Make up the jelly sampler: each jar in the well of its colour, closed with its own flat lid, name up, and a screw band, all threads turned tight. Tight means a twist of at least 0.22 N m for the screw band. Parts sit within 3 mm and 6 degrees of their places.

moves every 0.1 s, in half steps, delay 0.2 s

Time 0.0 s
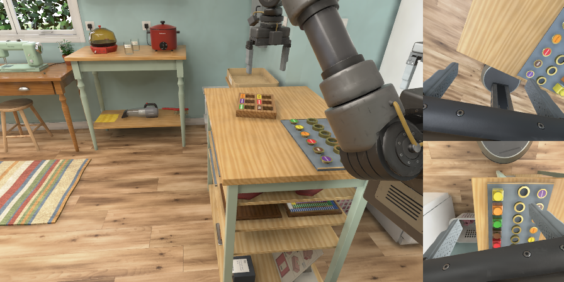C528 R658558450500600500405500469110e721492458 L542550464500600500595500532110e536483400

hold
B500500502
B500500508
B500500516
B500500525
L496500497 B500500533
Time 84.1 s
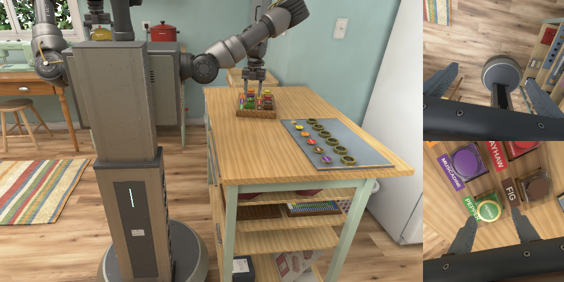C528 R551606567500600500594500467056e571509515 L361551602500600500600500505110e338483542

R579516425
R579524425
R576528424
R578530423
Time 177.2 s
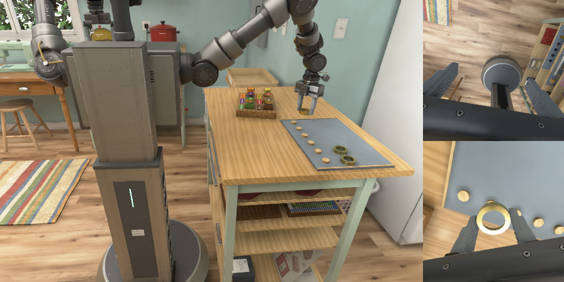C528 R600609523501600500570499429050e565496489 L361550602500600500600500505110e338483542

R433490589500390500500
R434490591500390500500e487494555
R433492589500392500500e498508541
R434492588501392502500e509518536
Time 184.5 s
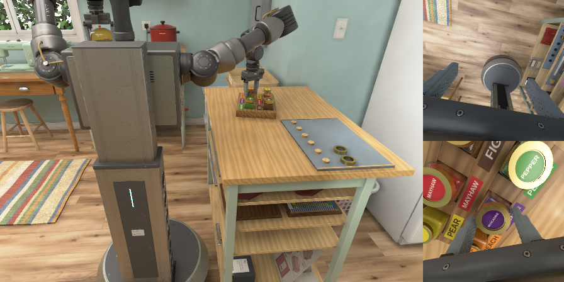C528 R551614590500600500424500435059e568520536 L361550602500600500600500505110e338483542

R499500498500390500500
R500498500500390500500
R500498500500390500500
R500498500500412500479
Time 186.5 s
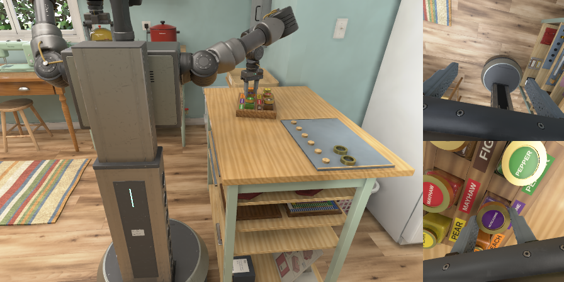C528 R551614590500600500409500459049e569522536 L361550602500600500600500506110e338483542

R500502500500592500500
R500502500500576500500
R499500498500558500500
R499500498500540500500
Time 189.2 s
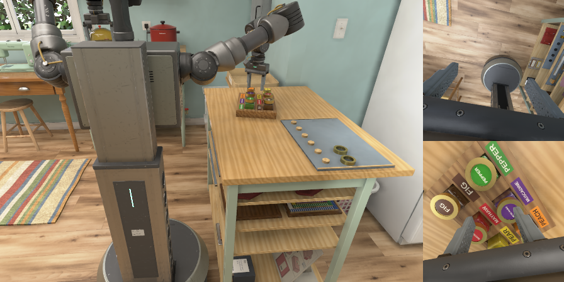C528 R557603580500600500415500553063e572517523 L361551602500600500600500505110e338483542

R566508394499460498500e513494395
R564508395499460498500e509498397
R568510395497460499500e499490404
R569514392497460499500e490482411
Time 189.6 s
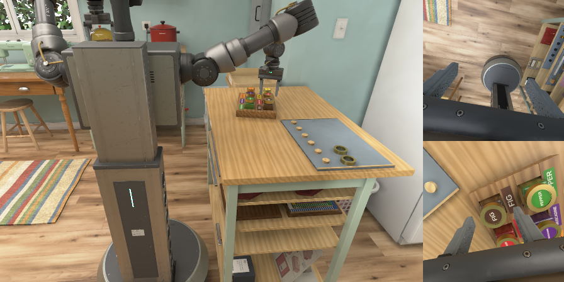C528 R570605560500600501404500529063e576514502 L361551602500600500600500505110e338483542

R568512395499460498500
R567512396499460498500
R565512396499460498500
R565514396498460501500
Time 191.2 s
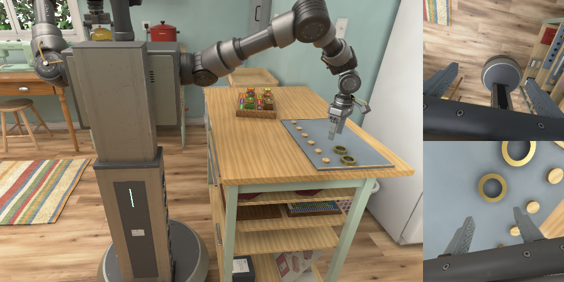C528 R621619479500600500430500429063e570512462 L361550602500600500600500505110e338483542

R503502496500496500500
hold
hold
hold
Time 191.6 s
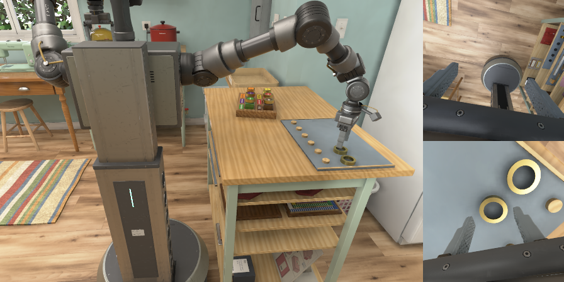C528 R625622473500600500437500423063e571515462 L361550602500600500600500505110e338483542

hold
R500522500
R501540497
R502546499
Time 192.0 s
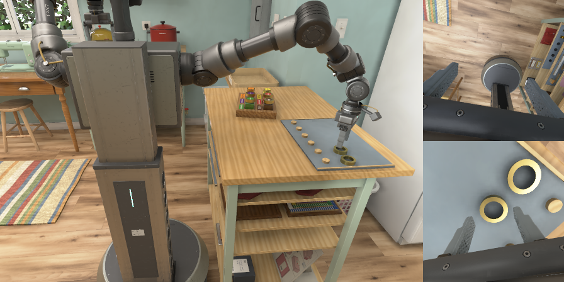C528 R625622473500600500437500422063e571515462 L361550602500600500600500505110e338483542

R502532499
R500518500
R497506499499500498474
hold
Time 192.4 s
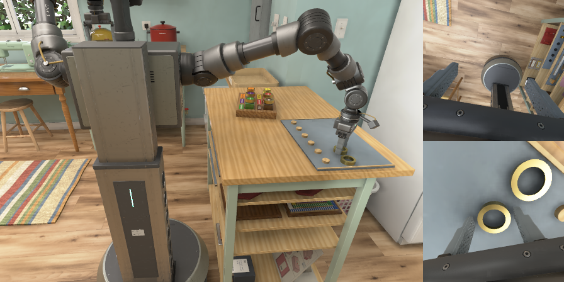C528 R625630473500600500437500422063e574520462 L361550602500600500600500505110e338483542

R500500500500500500500
hold
hold
hold
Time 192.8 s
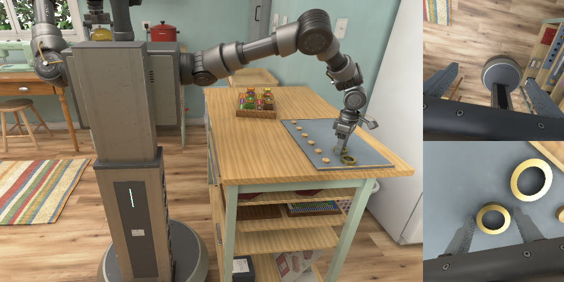C528 R625630473500600500437500422063e574521462 L361550602500600500600500505110e338483542

R498496501
R497472504
R494446514500494500500
R484438544500464500500
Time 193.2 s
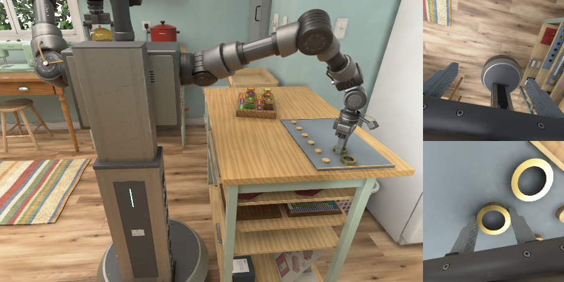C528 R625630473500600500437500422050e574521462 L361550602500600500600500505110e338483542

R471444577500428500500
R462458599500406500500
R461466606500402500500
R460472609501402502500
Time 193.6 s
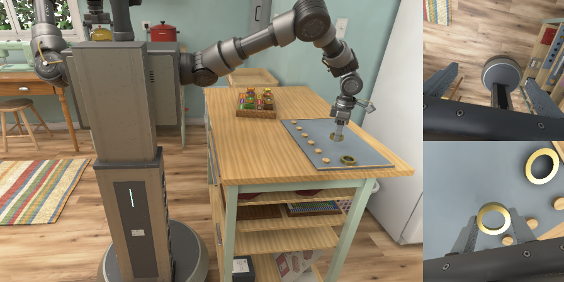C528 R621618483501600500464500407050e571512466 L361550602500600500600500506110e338483542

R460474609501402502500
R459476607501402502500
R459478607500402500500
R460480609500402500500
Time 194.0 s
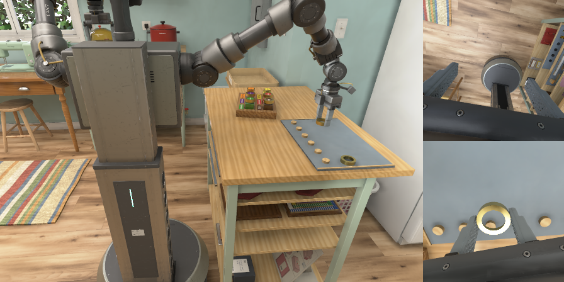C528 R614613505500600500530500405050e569503479 L361550602500600500600500505110e338483542

R460482609500404500500
R460482609501402502500
R460484609501402502500
R460484609501402502500
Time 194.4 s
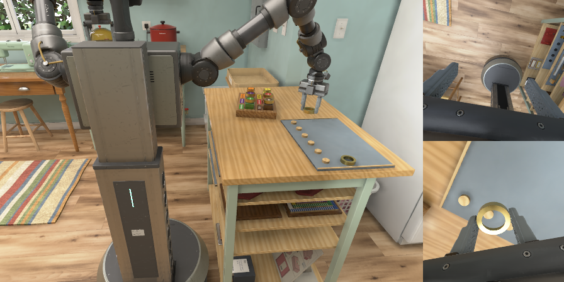C528 R606609526501600499583499444050e566498493 L361550602500600500600500505110e338483542

R460486609500402500500
R460486609500402500500
R460488609503402501500
R460490609501404502500e473504576
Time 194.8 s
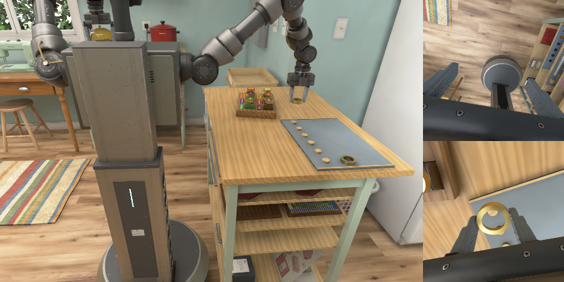C528 R598606548500600499600500508050e562495509 L361550602500600500600500505110e338483542

R460490609500402500500e483512564
R459492612500402500500e489520559
R459494612501402502500e488524562
R460496609501402502500e480526568
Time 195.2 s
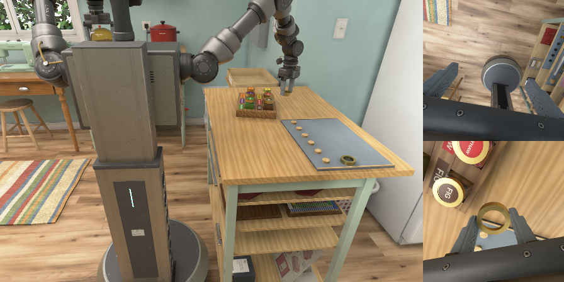C528 R591604569501600499573500568050e557496525 L361550602500600500600500505110e338483542

R461498611500400500500e474528573
R459502612502400499500e460526582
R460510605501404502500
R468518585501416502500
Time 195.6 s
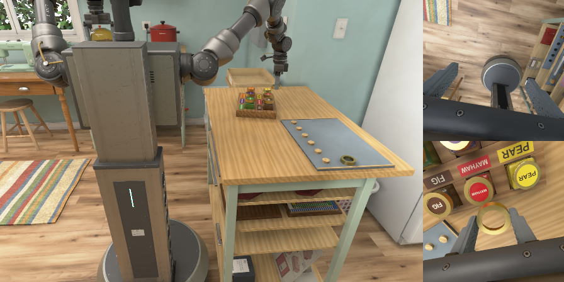C528 R583604591500600499515501599050e554501538 L361550602500600500600500505110e338483542

R478524560500434500500
R490518529502462499500
hold
hold
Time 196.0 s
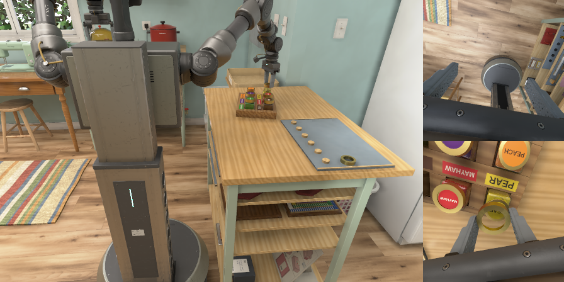C528 R577607607500600499464501593050e545506553 L361551602500600500600500505110e338483542

hold
R500500500
R500506500
R498514501
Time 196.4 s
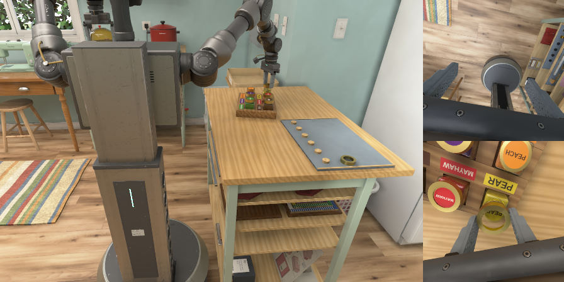C528 R577608607500600500461500592050e545507554 L361550602500600500600500505110e338483542

R499520498
R499520498
R500516500
R498514501
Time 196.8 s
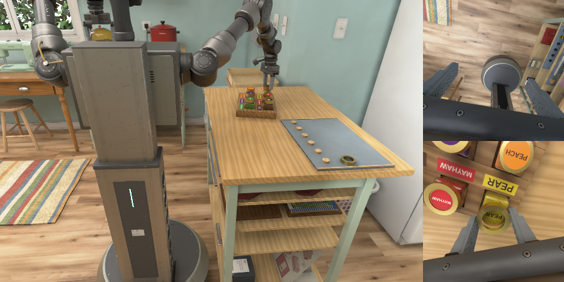C528 R577610607500600500461501592050e545508555 L361550602500600500600500505110e338483542

R500512500500524500500
R500508500500568500500
R500504500501604502500
R500504500501620502500
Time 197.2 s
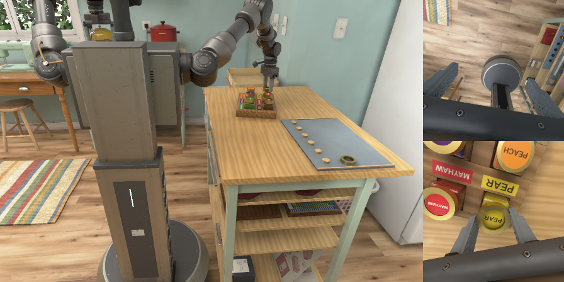C528 R577613607501600500470500595050e546510555 L361550602500600500600500505110e338483542

R500504500500622500500
R500504500500624500500
R500504500502622499500
R500504500502624499500e530526488
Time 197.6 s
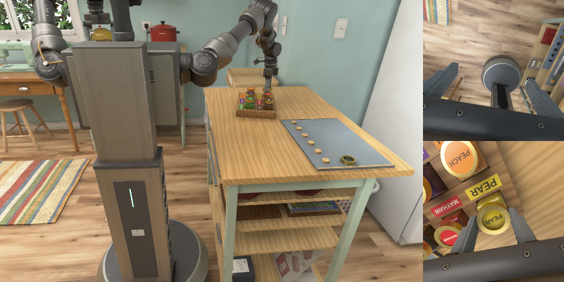C528 R577613607500600500547500589050e550512553 L361550602500600500600500505110e338483542

R500504500500622500500
R500504500500622500500
R501504502500622500500
R501504502500622500500
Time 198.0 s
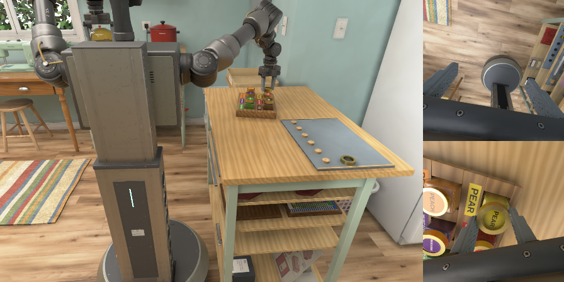C528 R577613607500600500597500526050e555516551 L361550602500600500600500505110e338483542

R500504500500624500500
R500504500500624500500
R500504500500624500500
R500504500500622500500
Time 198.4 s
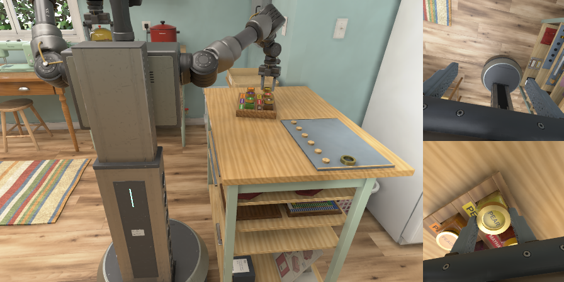C528 R577613607500600500585500447050e558520550 L361550602500600500600500505110e339483542

R500504500500622500500
R500504500500622500500
R500504500500624500500
R500504500500622500500e503506501
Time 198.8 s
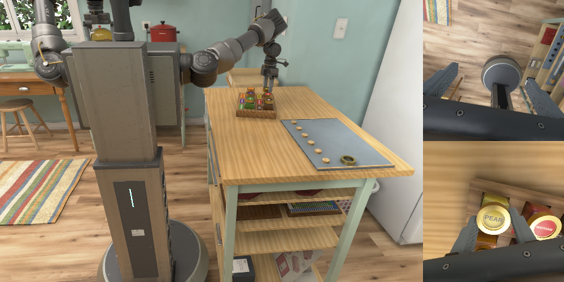C528 R577613607500600500519500402050e561524549 L361550602500600500600500505110e338483542

R500504500500622500500
R500504500500622500500e499500503
R500504500500622500500
R500504500500622500500e499502503
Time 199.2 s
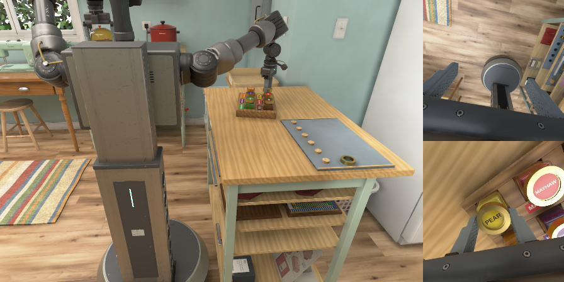C528 R577614607500600500441500419050e562526549 L361550602500600500600500506110e338483542

R500504500500622500500e497498504
R500504500500624500500
R500504500500624500500e501502502
R500504500500622500500e498498501
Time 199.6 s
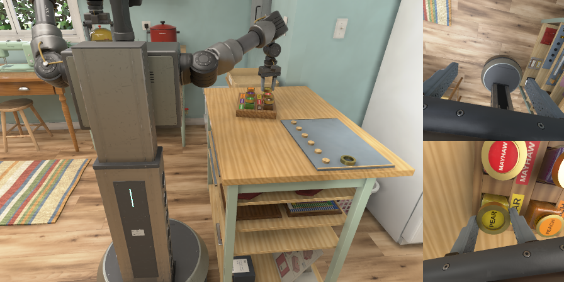C528 R577614607500600500401500488050e562526549 L361550602500600500600500505110e338483542

R500504500500596500500
R500502500500554500500
hold
hold
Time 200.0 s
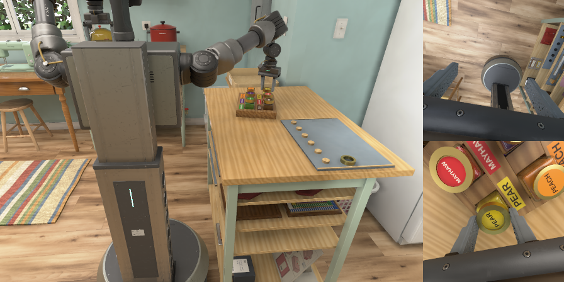C528 R577614607500600500418500557050e562526549 L361551602500600500600500505110e338483542

hold
R500502500500500500510
R500502500500500500509
hold
hold
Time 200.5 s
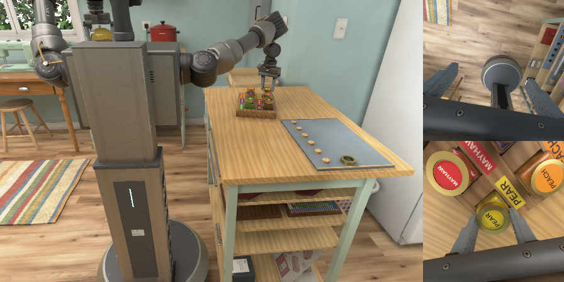C528 R577614607500600500420500559053e562527549 L361550602500600500600500505110e338483542

R500500500500494500500
R500498500500456500500
R500498500500416500500
R498498501500390500500
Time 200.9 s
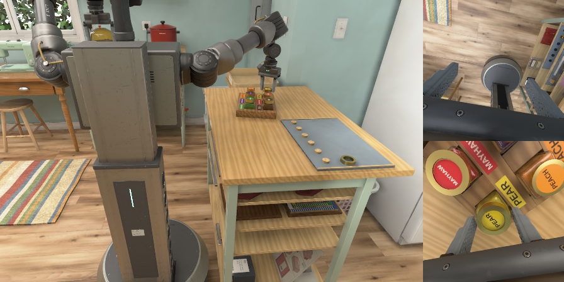C528 R577614607500600500419500559059e562527549 L361550602500600500600500505110e338483542

R500500500500386500500
R500498500500386500500
R499498498500386500500
R500498500500384500500
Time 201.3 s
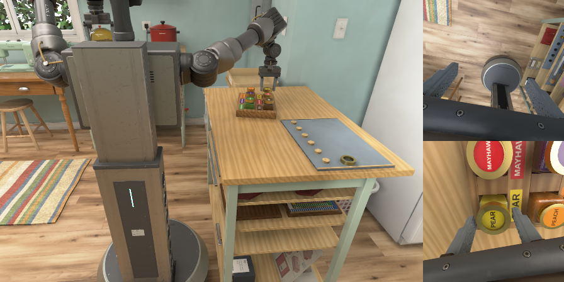C528 R577614607500600500401500488059e560523549 L361550602500600500600500505110e338483542

R500500500500384500500
R500500500500384500500
R500498500500384500500
R500498500500384500500
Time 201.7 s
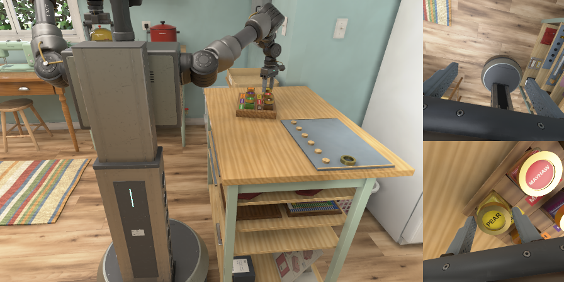C528 R577614607500600500438500421059e557519550 L361550602500600500600500505110e338483542

R499498498500392500479
R500500500500428500500
R500500500500468500500
hold
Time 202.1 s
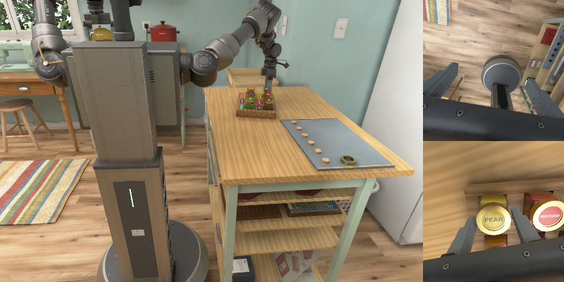C528 R577614607500600500508500400050e554515552 L361550602500600500600500505110e338483542

R500500500500508500500
R500500500500542500500
R500500500500580500500
R500500500500604500500
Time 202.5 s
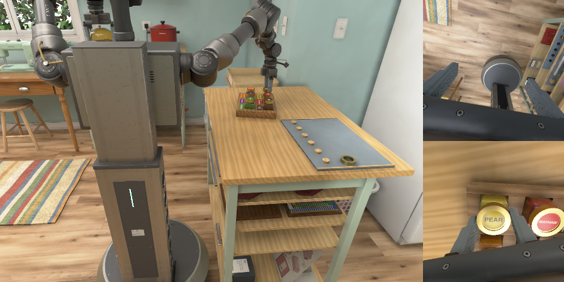C528 R577614607500600500511500401050e553515552 L361550602500600500600500505110e338483542

R500500500500608500500
R498502501502610499500
R498502501502608499500
R500502500500610500500
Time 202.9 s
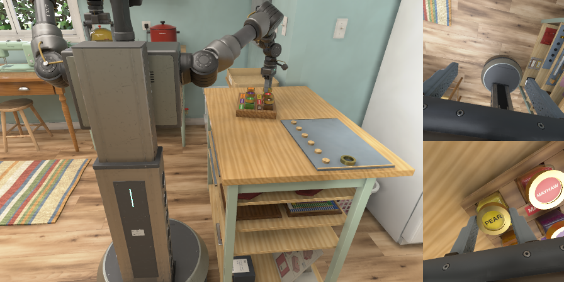C528 R577614607500600499454499411050e556518551 L361550602500600500600500505110e338483542

R500502500500608500500
R500502500500610500500
R501502502502608499500
R501502502502608499500
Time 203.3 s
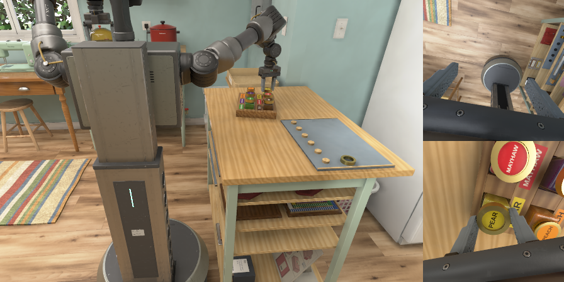C528 R577614607500600499403500475050e559522550 L361550602500600500600500505110e338483542

R501502502500608500500
R501502502500598500500
R501502502500586500500
R500500500501566497500
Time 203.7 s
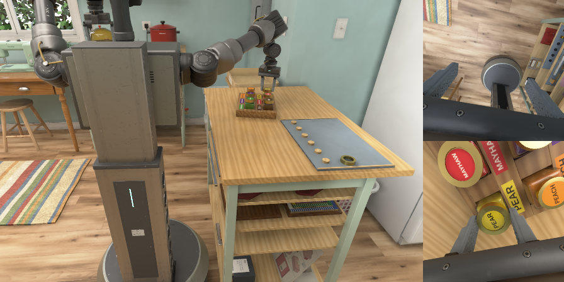C528 R577614607500600500407500538050e561526549 L361550602500600500600500505110e338483542

R499500498500548500500
R499500498500526500500
R500500500500514500500
hold
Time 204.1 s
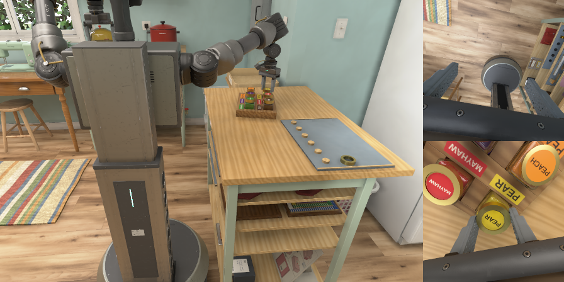C528 R577614607500600500436500577050e563528549 L361550602500600500600500505110e338483542

hold
R500500500500502500514
hold
hold
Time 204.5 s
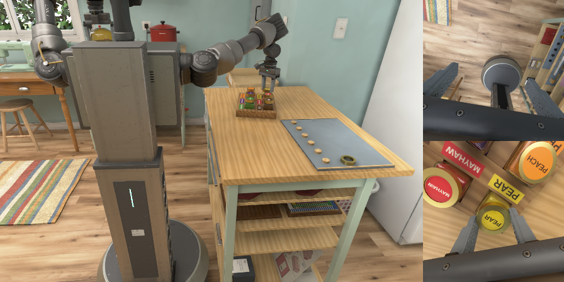C528 R577614607500600500438500578049e563528549 L361550602500600500600500505110e338483542

hold
R500494500
R499464498
R501436493500498500500e489454487
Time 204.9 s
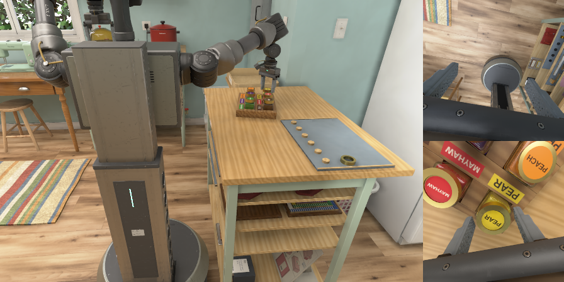C528 R577614607500600500439500579063e563528549 L361550602500600500600500505110e338483542

R513438458500488500500e513452454
R527464415500478500500e540462418
R535490387500472500500e558480391
R539502380500470500500e552484389
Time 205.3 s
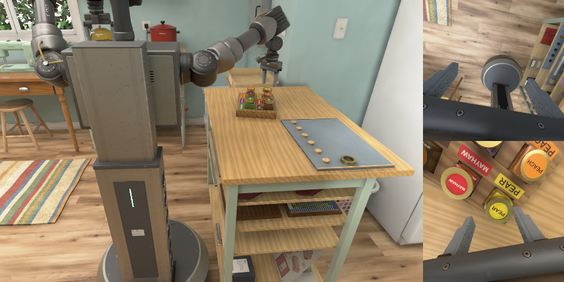C528 R578605602500600500435500576063e562522545 L361551603500600500600500505110e338483542

R536508384498472501500e542490392
R534508385498472501500e533486395
R533508386498470501500e524488396
R536508384499470498500e522496395
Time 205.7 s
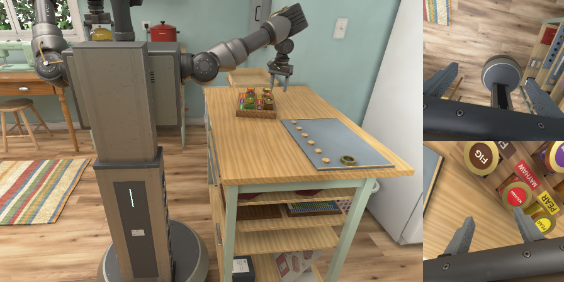C528 R586605579500600500421500562063e573518523 L362550602500600500600500505110e338483542

R538510383499470498500e518502397
R539512385499472498500e509496402
R538512383498472501500e498484407
R536510384498472501500
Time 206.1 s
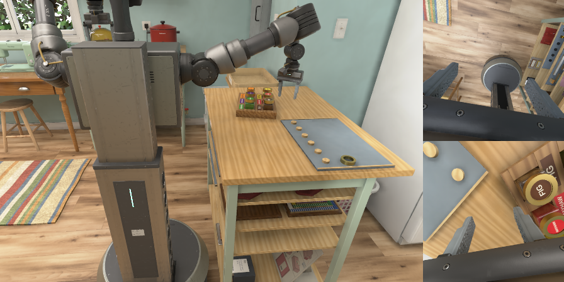C528 R592607557500600501410500544063e578518502 L361550602500600500600500506110e339483542

R534510385497470499500
R536512384499470498500
R538514383500472500500
R536514384500472500500
